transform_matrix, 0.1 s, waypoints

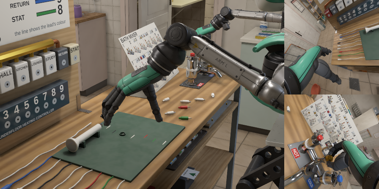R 554 -577 161, 19 -15 -97, 87 49 9, 22, tips 15 28 125, 24 65 125, 6 65 126, -10 40 66, -21 39 60. L 312 493 273, 1 0 -100, -88 -47 -1, 96, tips 15 12 123, 21 -106 124, 4 -106 125, -13 -107 122, -28 -104 102. Base. Camera -101 1195 648, 45 -81 -36, -88 -48 0
right matrix: -0.458 0.868 0.191 0.554 0.859 0.488 -0.154 -0.577 -0.227 0.093 -0.969 0.161; gripper: 0.022; thumb: 0.015 0.028 0.125; index: 0.024 0.065 0.125; middle: 0.006 0.065 0.126; ring: -0.010 0.040 0.066; little: -0.021 0.039 0.060
left matrix: 0.475 -0.880 0.009 0.312 -0.880 -0.475 0.000 0.493 0.004 -0.008 -1.000 0.273; gripper: 0.096; thumb: 0.015 0.012 0.123; index: 0.021 -0.106 0.124; middle: 0.004 -0.106 0.125; ring: -0.013 -0.107 0.122; little: -0.028 -0.104 0.102
base: 0.000 0.000 0.000

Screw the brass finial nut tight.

right matrix: -0.443 0.877 0.188 0.553 0.867 0.472 -0.157 -0.576 -0.227 0.093 -0.970 0.160; gripper: 0.007; thumb: 0.016 0.036 0.123; index: 0.024 0.063 0.124; middle: 0.006 0.061 0.124; ring: -0.010 0.040 0.064; little: -0.021 0.039 0.059
left matrix: 0.475 -0.880 0.009 0.312 -0.880 -0.475 0.000 0.494 0.005 -0.008 -1.000 0.274
base: 0.000 -0.001 0.000
